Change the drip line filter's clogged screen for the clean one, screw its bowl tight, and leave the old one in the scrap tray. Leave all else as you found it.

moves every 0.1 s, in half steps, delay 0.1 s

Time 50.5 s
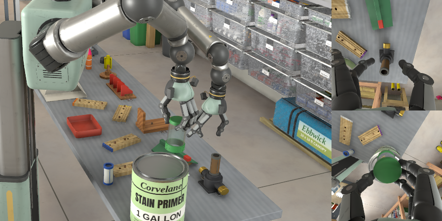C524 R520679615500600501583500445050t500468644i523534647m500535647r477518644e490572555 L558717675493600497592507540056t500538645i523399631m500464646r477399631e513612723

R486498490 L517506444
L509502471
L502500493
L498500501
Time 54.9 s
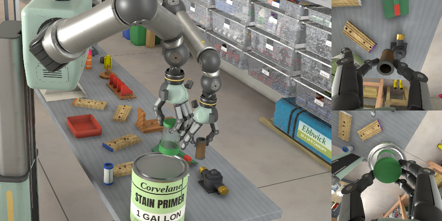C524 R517679612500600500583501444050t500468644i523534646m500535647r477518644e488572551 L545719661494600497592506539029t500523644i523414642m500477646r477418643e513613720

L389502508
L391500508
L389502508e495506523
Re501502504 L389502510e498504513
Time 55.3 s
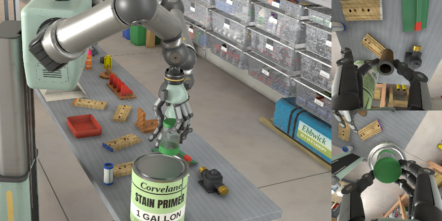C524 R517679611500600500583500444050t500468644i523534646m500535647r477518644e488572551 L521719663494600497592506539029t500523644i523414642m500477646r477421645e512615730

L389500510
L389500510
L391502508
L391502508
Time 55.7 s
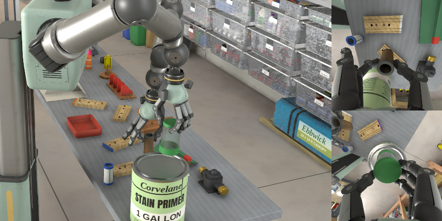C524 R517679612500600500583500444050t500468644i523534646m500535647r477518644e488572551 L497720665494600497592506539029t500523644i523414642m500477646r477421645e511616732

L395502508
L410500507e504512469
L430500507
L459500503
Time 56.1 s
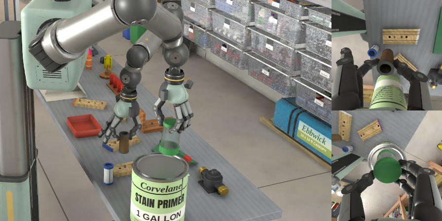C524 R517680612500600500583500444050t500468644i523534646m500535647r477518644e488572551 L475720667494600497592507539029t500523644i523414642m500477646r477421645e512620727

L482500502
L494500502
hold
L498498501
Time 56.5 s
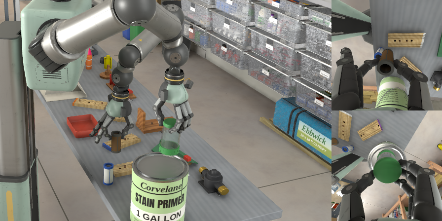C524 R517679611500600500583500444050t500468644i523534646m500535647r477518644e488572551 L470721667494600497592507539029t500523644i523414642m500477646r477421645e513621724

hold
L498498501502500499500
hold
B499502500
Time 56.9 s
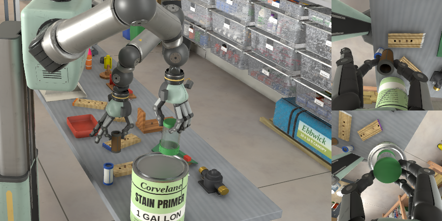C524 R517679612500600500583500444050t500468644i523534646m500535647r477518644e488572551 L470720667494600498592507539029t500523644i523414642m500477646r477421645e513621724

B497508500
B494516500
R495496510499500498500 B490525500
B487533500
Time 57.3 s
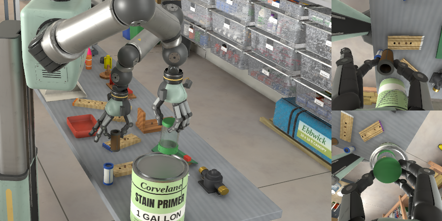C524 R515680615500600501583501444050t500468644i523534646m500535647r477518644e486572555 L468720671493600499592507539029t500523644i523414642m500477646r477421645e511621727

B484540500
B481547500
R498498501 B479552500
B477557500
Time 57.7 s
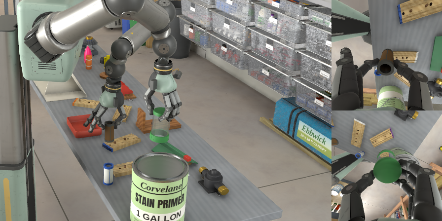C524 R507679635500600500583500444050t500468644i523534646m500535647r477518644e479572572 L460720690494600498592507539029t500523644i523414642m500477646r477421645e504621744

B476559500
B475563500
B474564500
B474564500
